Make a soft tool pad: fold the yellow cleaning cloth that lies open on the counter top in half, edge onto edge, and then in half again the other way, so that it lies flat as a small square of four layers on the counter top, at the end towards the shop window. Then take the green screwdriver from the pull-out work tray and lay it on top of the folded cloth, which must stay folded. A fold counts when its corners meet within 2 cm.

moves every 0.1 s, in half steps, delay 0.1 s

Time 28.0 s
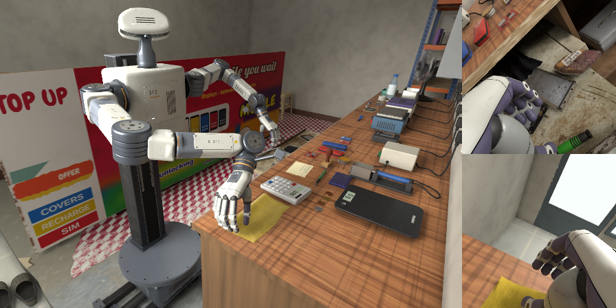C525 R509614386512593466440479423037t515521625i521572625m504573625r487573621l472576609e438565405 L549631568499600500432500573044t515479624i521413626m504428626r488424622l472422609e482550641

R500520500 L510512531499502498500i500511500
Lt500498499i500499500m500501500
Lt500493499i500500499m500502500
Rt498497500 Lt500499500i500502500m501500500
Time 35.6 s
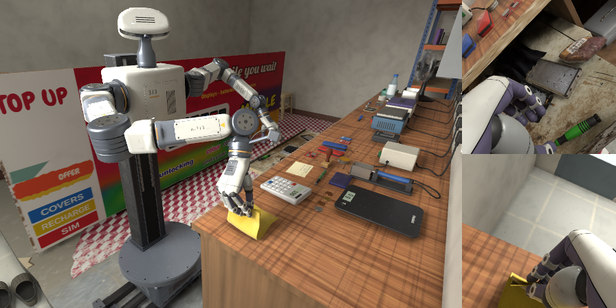C525 R513603386537593496438521424000t515537626i521550626m503548626r488546621l472549609e432560400 L551632573500600499433501574035t515478624i521428625m504428625r488428622l472426609e481549642

R538514546473502522500
R534518544474500519500
R528522535476500518500
R524526531476500520500
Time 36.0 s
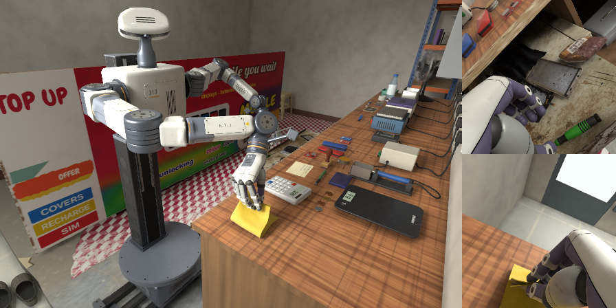C525 R521605396520595476437494423000t515537626i521550626m503548626r488546621l472549609e447560412 L551633573500600499433501574035t515478624i521428625m504428625r488428622l472426609e481549642

R520526524479502517500
R517526521481502516500
R512526516484500512500
R508526512485500511500
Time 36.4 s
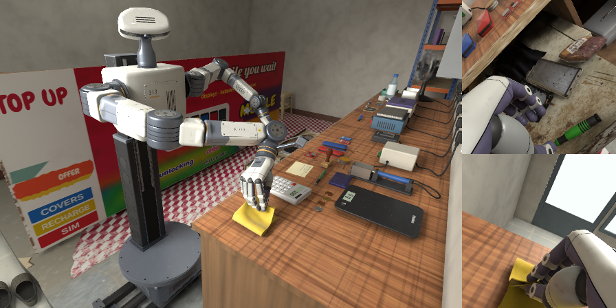C525 R525610401509592463438476426000t515537626i521550626m503548626r488546621l472549609e456563423 L551633573500600499433501574035t515478624i521428625m504428625r488428622l472426609e481549642

R506526508490500507500
R505526506494500505500
R505516506t501506498i500498499m501501499r499504500l500503500
R504502503t500504499i500502500m501504499r499506500l499505500
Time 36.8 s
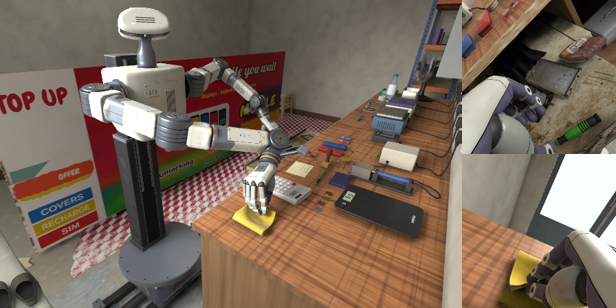C525 R526615403503590456440466428000t515537626i521550626m503548626r488546621l472549609e460566430 L551633573500600499433501574035t515478624i521428625m504428625r488428622l472426609e481549642

R505492506t500491499i500515501m501514500r499518500l500518500e505490506
R506486508t500501499i500510501m500506499r500507500l500507500e509486509
R510478511t501489499i500516499m500514500r501512500l500512500
R510472511m500510499r501509500l501508500
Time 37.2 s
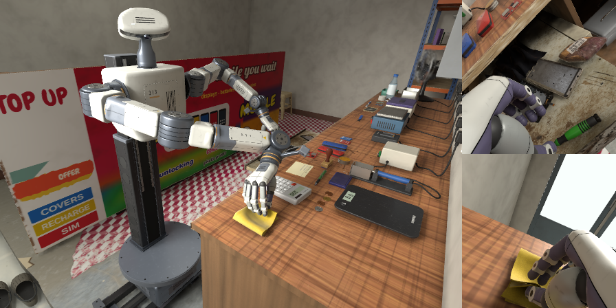C525 R527614404503589455440466428010t515534625i521559627m504558626r487560621l471562610e461566432 L551633573500600499433501574035t515478624i521428625m504428625r488428622l472426609e481549642

R506480508i500507499m500509500
Rt500496500l501505499
hold
Rl500501500
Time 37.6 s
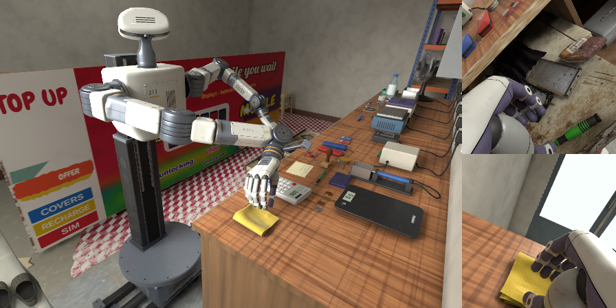C525 R528610406503589455440466428027t515526624i521568625m504568625r488568621l472570609e462564433 L551633573500600499433501574035t515478624i521428625m504428625r488428622l472426609e481549642

hold
R500488500503498501500m500501500r500501500l500501500e500484496 L496512495t500498500m500501500r499502500l500502500
R498468496505494502500e491464482 L490532485500496500500t500494499i500503500m500502500
R488448484511488504500t500499500i500502500m500502500r500502500l500502500e475448452 L484558476500494500500t500499500i501500500m500501500r500503500l500503500
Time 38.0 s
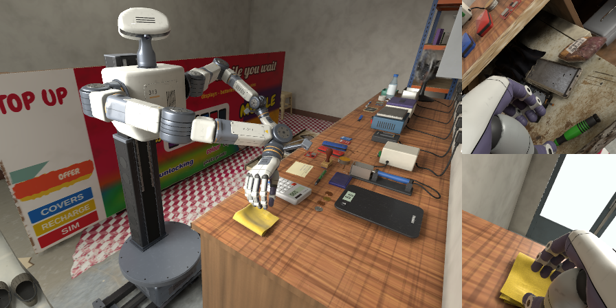C525 R528609406503590456440467427028t515525624i521568625m504569625r488569621l472571609e462563433 L551634573500600499433501574034t515477624i521428625m504429625r487429622l472427609e481549642

R469440468519480507500e451446421 L482576471500494500500t500496500i500502500m500501500
R449446449523476507500t500498500i500502500m500502500r500502500l500502500e428438401 L483576475502496499500t500501500i500501500
R432462433523474507500e411436396 L490562485t500496500i500503500m500502500
R422480424524474508500t500498500i500502500m500502500r500502500l500502500e402430407 L497540495t499500500i500500501m500501500
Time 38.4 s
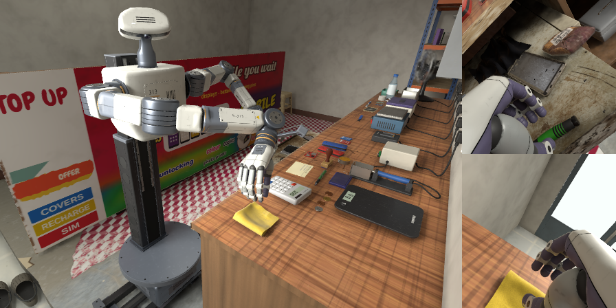C525 R522599399505595468452474416032t515524624i521570625m504571625r488571621l472573609e454552420 L547648568500600500430500571029t515474624i521430625m504430625r488431622l472429609e488553639

R420486421524476508500t500498500e397438419 Lt500495500i500502500m500501500
R420488421524476508500t500497500i500502500m500502500r500502500l500502500e394458427 Lt500502500i500501500
R420488421523476507500t500498500e390478433
R421488423521476508500t500498500i500502500m500502500r500502500l500502500e393488443
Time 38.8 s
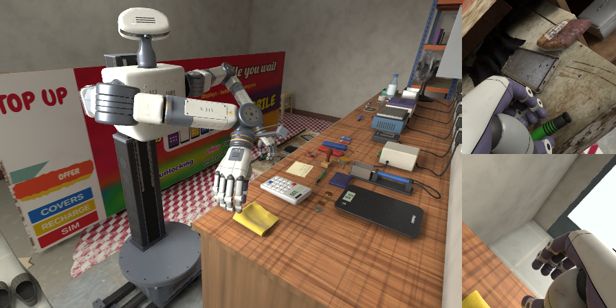C525 R506596385504599484469486406036t515521624i521572625m504573625r488573621l472575609e434541403 L547651567501600500430501571026t515472624i521432625m504431625r488431622l472429609e491555638

R424490425521476508500m500501500e398492453
R437490437519480507500m500501500
R452492450513486505500t500499500
R470496470508490503500 Lt500501501
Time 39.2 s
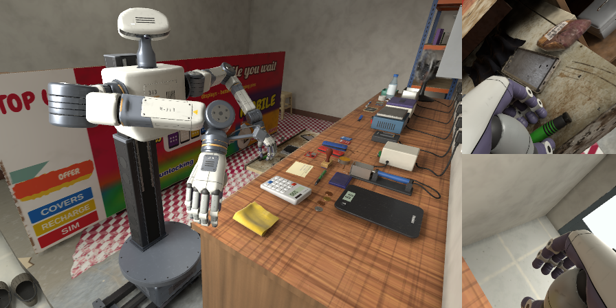C525 R492594371501600498483498401039t515520624i521574625m504574625r488575621l472577609e414539393 L547651567501600500430501571028t515474624i521432625m504431625r488431622l472429609e490555638

R487498486
hold
hold
hold
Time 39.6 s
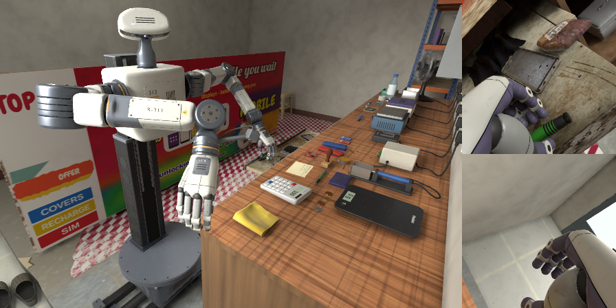C525 R489594369500600500487500401040t515520624i521574625m504574625r488575621l472577609e409539392 L547651567501600500430500571027t515474625i521432625m504431625r488431622l472429609e490555638

hold
Lt500502500
L499502503
hold
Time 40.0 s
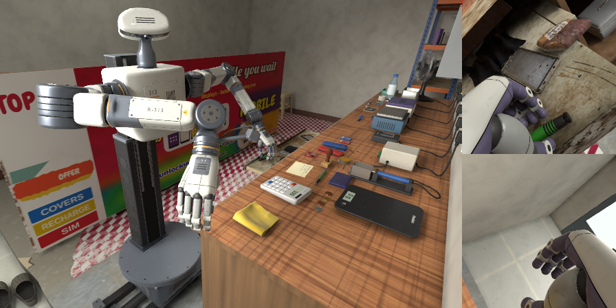C525 R489594369500600500487500401040t515519624i521574625m504574625r488575621l472577609e409539392 L547651567501600500430500571027t515474625i521432625m504431625r488431622l472429609e490555638

hold
L499502503t500496500i500505500m500505500r500506500l500505500
hold
R500500500 Li500505500m500505500r500506500l500505500
Lt500497500i500505500m500505500r500506499l501506500
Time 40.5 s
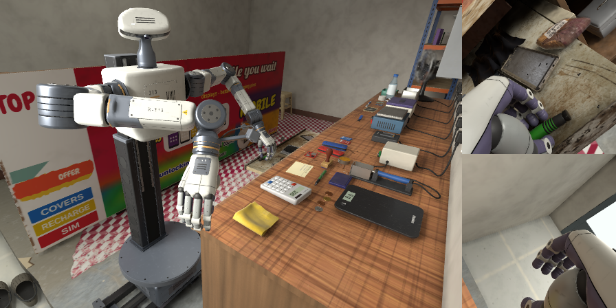C525 R489594369500600500486500401040t515519624i521574625m504574625r488575621l472577609e409539392 L547652568500600500430500571019t515470624i521436625m504436625r488436622l472433609e490555639

Lt500497500i500505500m500505500r500506500l501506500
Lt500497500i500505500m500505500r500506500l500506500
Lt500501500i500501500m500503500r500505500l500506500
Lt500495498i500503498m500501499
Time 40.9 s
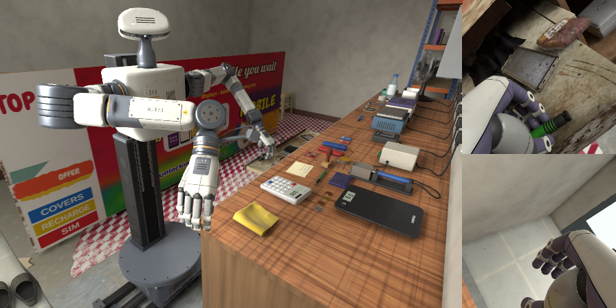C525 R489594369500600500486500401040t515519624i521574625m504574625r488575621l472577609e409539392 L547651568501600500430500571014t515469625i521440626m504440626r488443622l472440610e490555639

Lt501488497i500505498m500501499
Lt501484495i499507498m500501499
L500488500m500502499r500503499
L500470500i499509497m500504499
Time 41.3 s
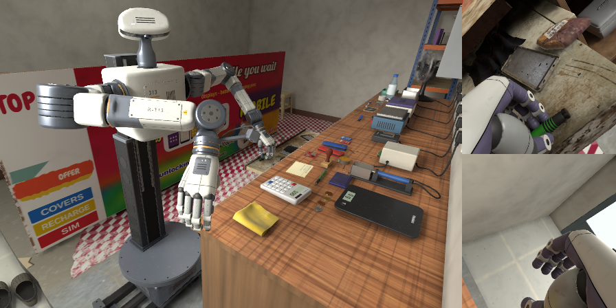C525 R489594369500600500486500401040t515519624i521574625m504574625r488575621l472577609e409539392 L547651568501600500430500571012t516467624i521440626m504440625r488444622l472444610e490555639

L500452500t500488496i500510496l500501500
L499442498i500511496m500504498
L499450498t499487496i500510497
L499472498
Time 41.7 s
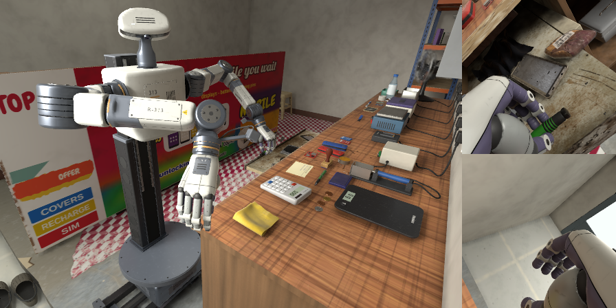C525 R489594369500600500486500401040t515519624i521574625m504574625r488575621l472577609e409539392 L547642568501600500430500571012t516467624i521440625m504441625r487445622l472445610e487552640

hold
hold
hold
L497478475500502500500
L496452449500506500500
